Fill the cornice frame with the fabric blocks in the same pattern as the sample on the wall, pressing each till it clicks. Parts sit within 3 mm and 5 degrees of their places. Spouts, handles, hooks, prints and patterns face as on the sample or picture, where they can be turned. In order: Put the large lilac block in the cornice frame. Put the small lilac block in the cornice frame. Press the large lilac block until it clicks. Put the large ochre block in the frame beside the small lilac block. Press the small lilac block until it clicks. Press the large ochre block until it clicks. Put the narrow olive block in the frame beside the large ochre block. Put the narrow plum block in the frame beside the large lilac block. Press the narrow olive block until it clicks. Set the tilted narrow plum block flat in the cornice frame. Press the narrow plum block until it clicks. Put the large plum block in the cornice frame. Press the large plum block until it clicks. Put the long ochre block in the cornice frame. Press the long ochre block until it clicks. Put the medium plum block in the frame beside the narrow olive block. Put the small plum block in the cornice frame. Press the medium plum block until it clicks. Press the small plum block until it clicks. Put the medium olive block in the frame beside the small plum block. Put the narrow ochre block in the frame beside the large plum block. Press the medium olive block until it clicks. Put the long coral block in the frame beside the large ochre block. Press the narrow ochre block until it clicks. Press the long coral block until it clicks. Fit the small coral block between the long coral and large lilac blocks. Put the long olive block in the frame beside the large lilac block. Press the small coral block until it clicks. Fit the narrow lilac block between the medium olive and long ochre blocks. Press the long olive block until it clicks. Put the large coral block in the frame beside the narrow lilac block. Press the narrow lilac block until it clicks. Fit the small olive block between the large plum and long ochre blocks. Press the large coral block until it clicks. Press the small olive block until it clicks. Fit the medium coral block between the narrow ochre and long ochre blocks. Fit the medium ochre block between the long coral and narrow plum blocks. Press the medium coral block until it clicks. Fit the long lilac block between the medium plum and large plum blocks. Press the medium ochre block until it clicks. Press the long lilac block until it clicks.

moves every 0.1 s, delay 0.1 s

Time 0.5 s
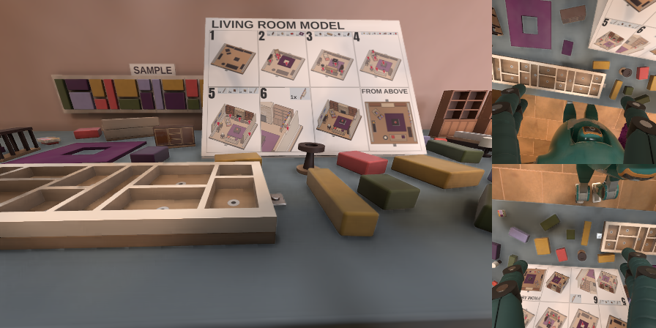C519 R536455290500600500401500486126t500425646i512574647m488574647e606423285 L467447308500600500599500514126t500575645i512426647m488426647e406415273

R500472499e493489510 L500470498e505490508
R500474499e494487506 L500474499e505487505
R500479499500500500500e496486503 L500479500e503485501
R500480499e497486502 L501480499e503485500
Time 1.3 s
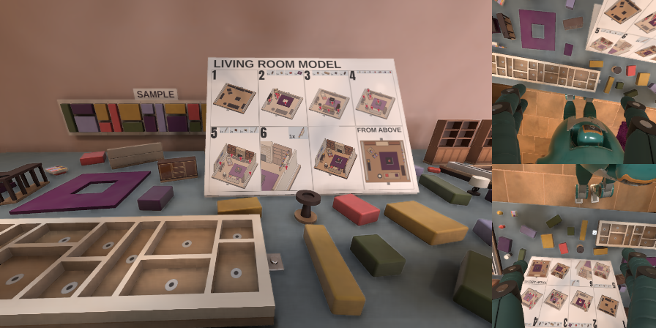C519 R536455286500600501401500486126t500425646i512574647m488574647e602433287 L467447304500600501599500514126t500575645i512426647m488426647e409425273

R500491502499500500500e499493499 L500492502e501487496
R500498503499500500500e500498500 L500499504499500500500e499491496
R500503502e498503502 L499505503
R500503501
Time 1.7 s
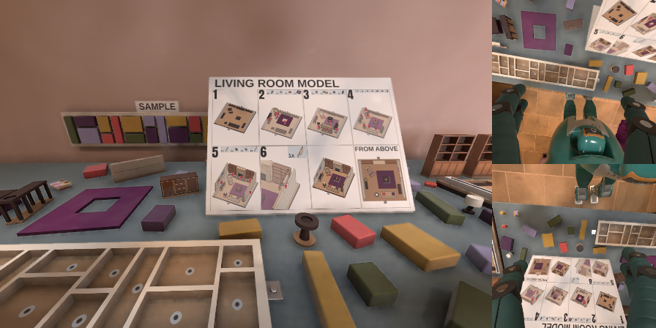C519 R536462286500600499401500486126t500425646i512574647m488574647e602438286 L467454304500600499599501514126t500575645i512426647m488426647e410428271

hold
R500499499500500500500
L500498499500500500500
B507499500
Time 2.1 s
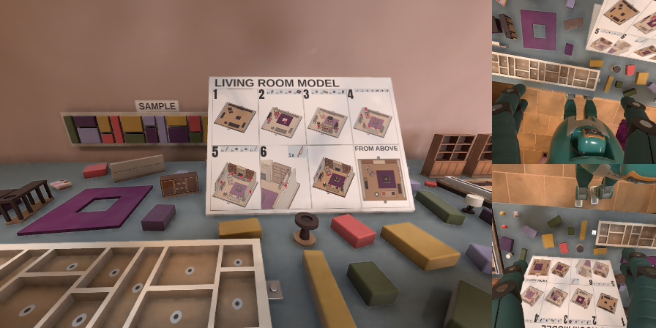C519 R536462286500600499401500486126t500425646i512574647m488574647e602439287 L467454304500600499599501514126t500575645i512426647m488426647e410428271

B520497500
B536496500
B548494500
B555493500
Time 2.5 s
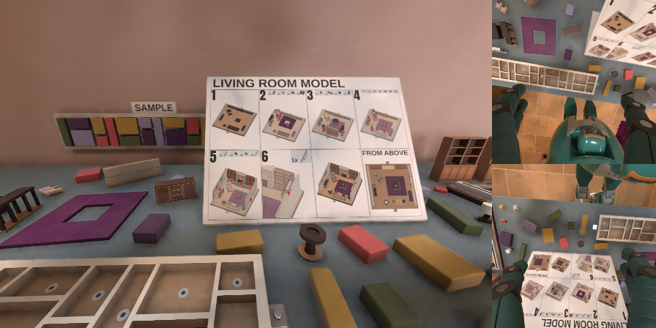C519 R536462286500600500401500486126t500425646i512574647m488574647e602439285 L467454304500600500599501514126t500575645i512426647m488426647e410428269

B558493500
B555493500
B548494500
B537496500
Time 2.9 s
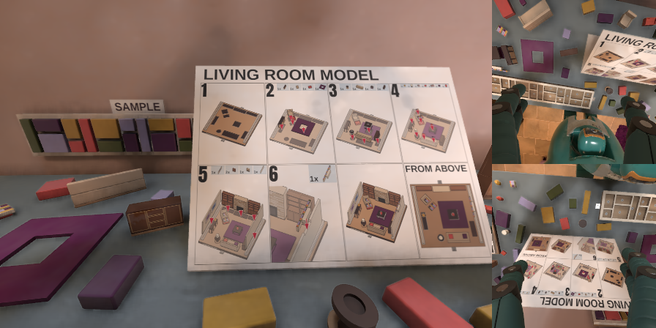C520 R536462286500600499401500486126t500425646i512574647m488574647e602439283 L467454304500600499599501514126t500575645i512426647m488426647e410428268

B522497500
hold
hold
hold
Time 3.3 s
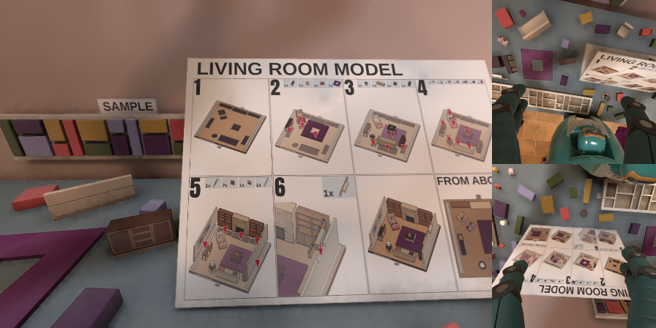C520 R536462287500600499401500486126t500425646i512574647m488574647e602439286 L467454304500600499599501514126t500575645i512426647m488426647e410428270

L500500500
hold
hold
R500499499
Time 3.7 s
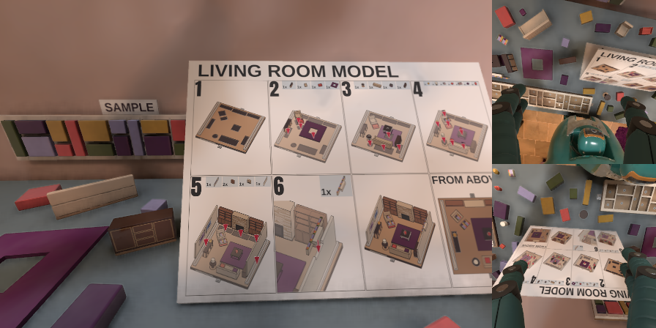C520 R536462286500600499401500486126t500425646i512574647m488574647e602439286 L467454304500600499599501514126t500575645i512426647m488426647e410428270

hold
hold
hold
R514497511500501500500e513496489 L499498499501509501500e499493497
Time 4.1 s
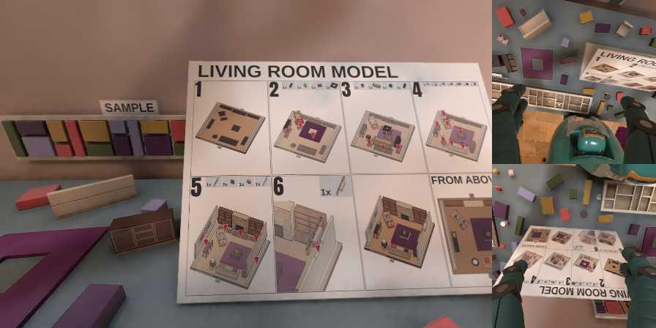C519 R536462286500600499401500486126t500425646i512574647m488574647e601439287 L467454304500600499599501514126t500575645i512426647m488426647e410428271

R528494522e525492478 L499495497501520502500e499486491
R540491530500502500500 L499493496502527503500
R546491535500503500500 L498493497501531503500
R549491538501503499500e515497485 L496495498501534504500e500475481
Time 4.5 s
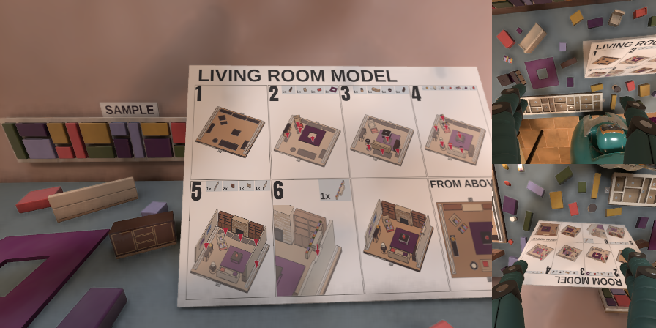C519 R549460296500600499401499489126t500425646i512574647m488574647e609439279 L466453303497600502599504484126t500575645i512426647m488426647e410426268

R549488538501503499500e517479468 L496492497501535504500e500464473
R550486535501503499500e510478473 L496489494501534504500e501473478
R550482536502503499500e504479480 L498488494501535504500e502480485
R549486538501503499500e497483491 L497495497499535505500e502487489
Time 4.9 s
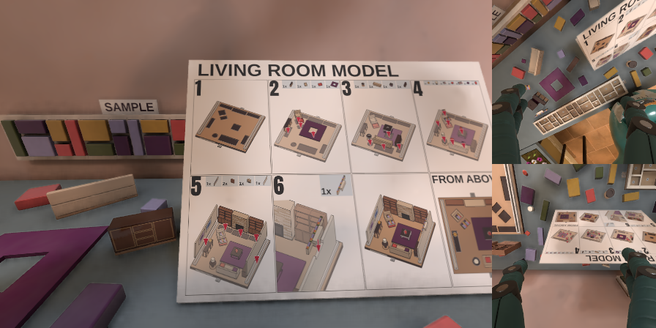C519 R570453312499600499400499493126t500425646i512574647m488574647e617431268 L465448302493600506577509437126t500575645i512426647m488426647e410414261

R546483537501502499500e491481495 L497493498499534505500e501492493
R540480532501502499500e486480500 L497493497499534506500e501497497
R533478525501502498500e482479503 L497492495499535506500e501494495
R524481519501502498500e482482504 L497492495499535507500e501494495
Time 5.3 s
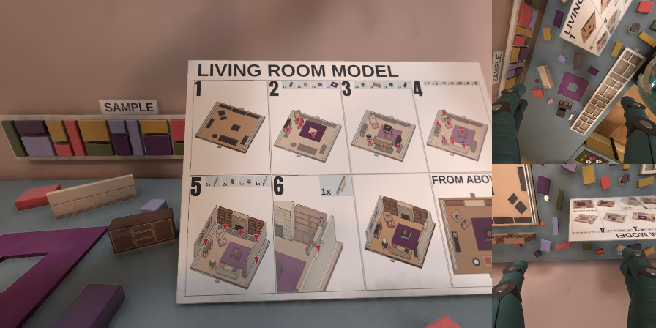C519 R589446326499600499400499496126t500425646i512574647m488574647e614423265 L464445300488599509536512407126t500575645i512426647m488426647e410411257

R517485515e484486504 L497492496498534507500e501497497
R509492509e490492503 L497493497497534507500e502495495
L498492497497534507500e502494495
R500499500 L498492496497533508500e501498498
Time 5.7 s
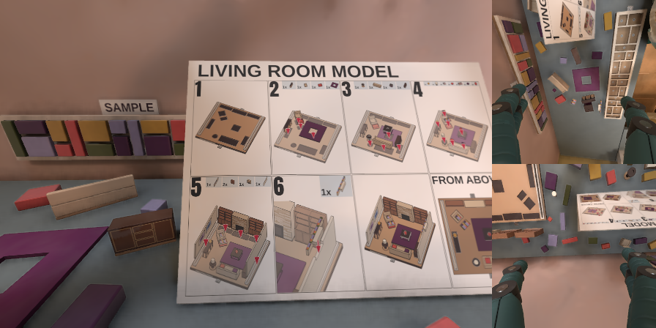C520 R595442332500600499400500498126t500425646i512574647m488574647e607417267 L462442299484598512484510402126t500575645i512426647m488426647e411408255

L498493496497532508500e500501501
L498494497497528507500e500501501
L498495497497522505500
L499498498498512503500
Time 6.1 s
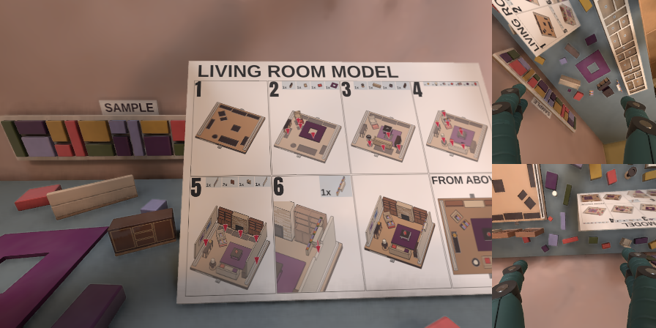C519 R595441332500600500400500498126t500425646i512574647m488574647e607417267 L461439297480597516443502418126t500575645i512426647m488426647e411408255

L499499500
hold
L500500500500500500500
R501503500500502500500t500504500i500496500m500496500 L500503501t500496500i500504500m500504500
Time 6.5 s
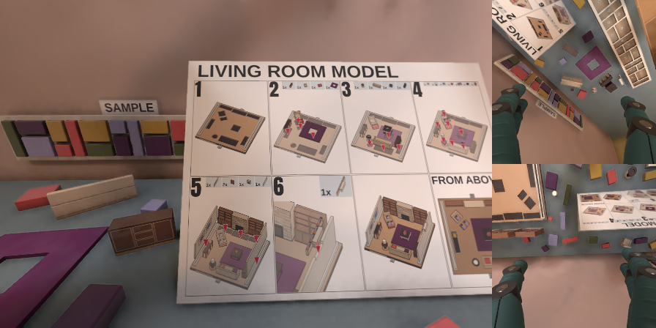C519 R595442332500600500400500498126t500425646i512574647m488574647e607417267 L461438297480597516437500422126t500575645i512426647m488426647e411408255

R506516503500509500500t500512500i500488500m500488500 L496513509500498499500t500488500i500512500m500512500
R513532507500517500500 L492525518499495498500t500488500i500512500m500512500
R518546510501523500500t500510499i500489499m500489499 L488537527499493496500t500490500i500511500m500511500
R521554511501527500500t500507499i500496499m500496499 L486543532499492496500t500493500i500511500m500511500e487521511
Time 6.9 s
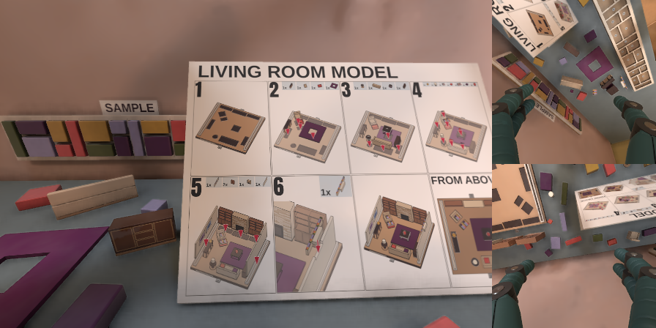C519 R599451334500600500401500515109t500436646i512562647m488562647e610420267 L459446302481597515441501419109t500564646i512438647m488438647e409411257

R522557511501530500500t500506500i500496500m500496500 L485547533499492496500t500494500i500511500m500511500e489522512
R522557511501531501500t500497501 L486547533499492496500t500494500i500511500m500511500e491524513
R522558511501530501500t500502502i500493501m500493501e508515502 L486549532499492496500t500494500i500511500m500511500e491525514
R522557512501530500500t500502500i500498500m500498500 L487550530499492496500t500493500i500511500m500511500e492525512
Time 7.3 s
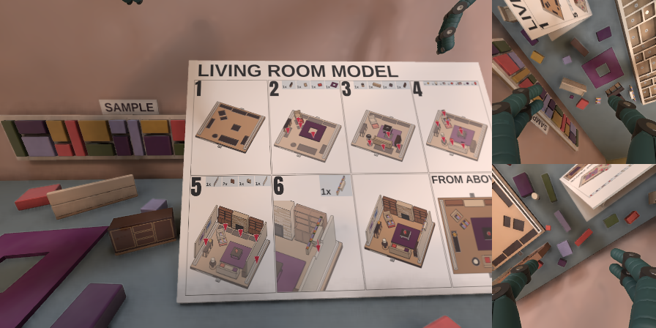C519 R608475338500600500418500557101t500439646i512558647m488558647e617428266 L452466317486598510451502413089t500556646i512450647m488450647e405421263

R522556512501530500500t500503500i500498500m500498500 L489551526500492496500t500492500i500504500m500504500e494523512
R522558511500530500500t500509500i500494500m500494500 L492555522499492496500t500491500i500505500m500505500
R522558511501530500500t500500499i500499500m500499500 L495556518499492496500t500491500
R522556512501530500500i500502500m500502500 L497557514499492496500t500502500i500502500m500502500
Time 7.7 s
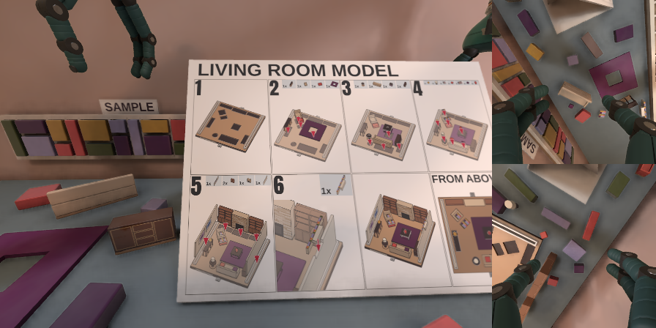C519 R618500343500600499451501587090t500446647i512552647m488552647e618435269 L449489327490599507463503407072t500547646i512458647m488458647e402432269

R521557511501530500500 L500559508498492496500t500497499i500506499m500506499
R520556510501529500500 L502559504498491496500t500497500i500501500m500501500e499527509
R516551508501526500500 L503558501499491496500i500504500m500504500e500525508
R511543506501522500500 L504557500498492497500t500498500i500498500m500498500e501526507
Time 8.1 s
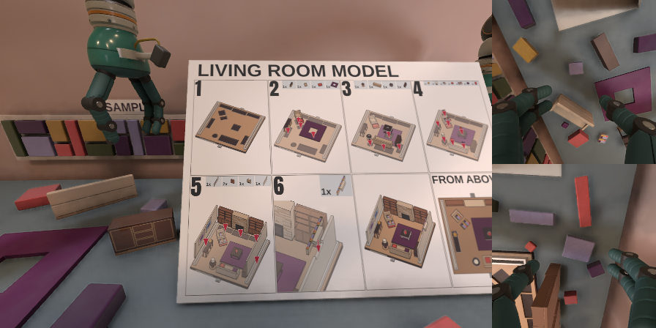C519 R627525348499600500494500600096t500443645i512555647m488555647e616445276 L449515330495600503475502403064t500543646i512462647m488462647e402445273

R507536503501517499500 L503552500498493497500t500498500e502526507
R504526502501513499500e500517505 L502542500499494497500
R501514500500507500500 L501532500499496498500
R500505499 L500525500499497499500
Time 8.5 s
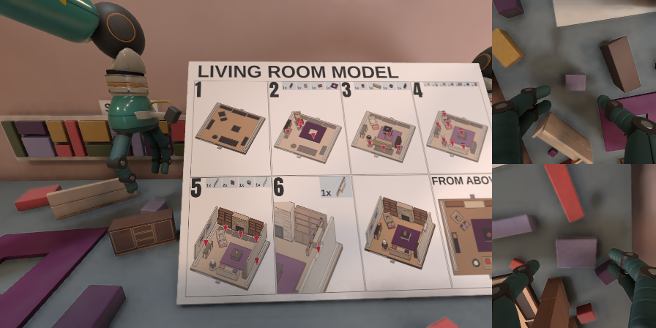C519 R629539349500600500518500598096t500443645i512556647m488556647e614454281 L450536330499600500485500401064t500541646i512460647m488460647e402455276

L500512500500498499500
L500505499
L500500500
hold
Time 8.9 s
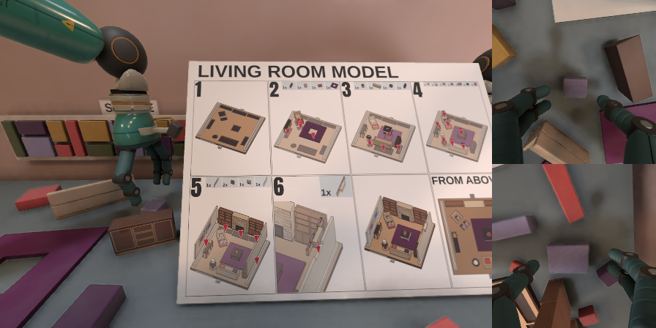C519 R629539349500600500518500598096t500443645i512556647m488556647e614455281 L450541330500600500487500401064t500541646i512460647m488460647e403459277

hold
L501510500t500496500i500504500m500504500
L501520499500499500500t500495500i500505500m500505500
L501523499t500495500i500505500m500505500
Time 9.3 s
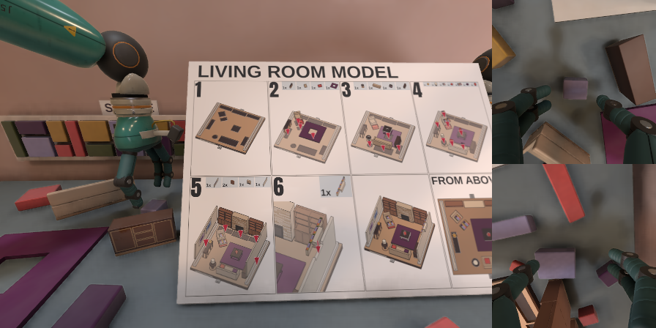C519 R629539349500600500518500598096t500443645i512556647m488556647e614455281 L450544330500600500487500401061t500539646i512461647m488461647e403460277

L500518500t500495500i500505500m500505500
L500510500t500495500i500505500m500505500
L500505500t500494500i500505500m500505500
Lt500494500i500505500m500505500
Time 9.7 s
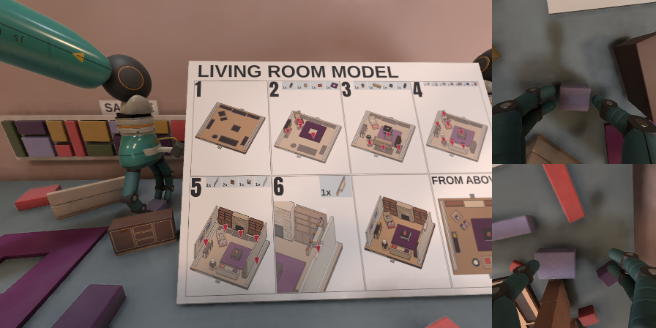C519 R629539349500600500518500598096t500443645i512556647m488556647e614455281 L450550330500600500488500401049t500533646i512467647m488467647e404465278

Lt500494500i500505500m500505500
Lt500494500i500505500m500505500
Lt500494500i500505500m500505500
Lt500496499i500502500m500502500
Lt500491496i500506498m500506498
